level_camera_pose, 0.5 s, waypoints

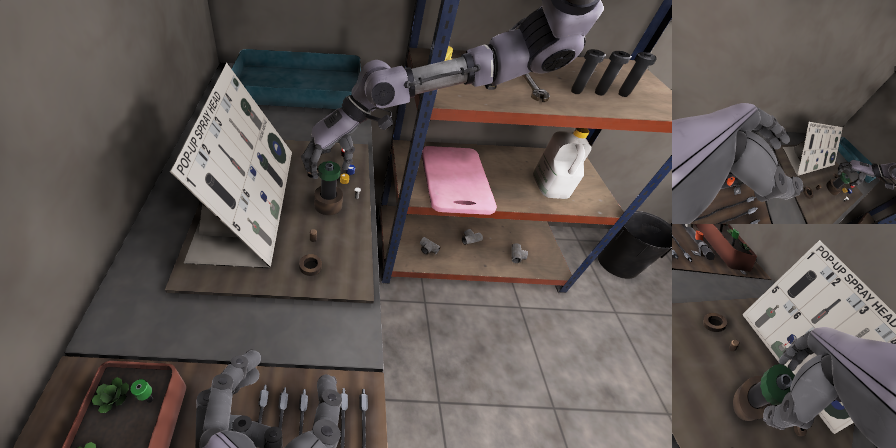R 10 579 723, 1 100 1, -94 1 -34, 62, tips 15 8 124, 24 85 125, 5 85 125, -11 40 66, -27 38 59. L -28 333 129, 19 42 89, 98 0 -21, 52, tips 15 -14 125, 23 -80 126, 5 -81 125, -11 -40 66, -27 -37 60. Base. Camera 1563, 3 73 68, 100 -4 0
R502645431501600501406501466062t500500500i500500500m500500500r500500500l500500500 L493583282519542589598500479052t500500500i500500500m500500500r500500500l500500500 B500500500

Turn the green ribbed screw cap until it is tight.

R502644431500600500487500401062t500499500m500501500r500500499 Lt500501500
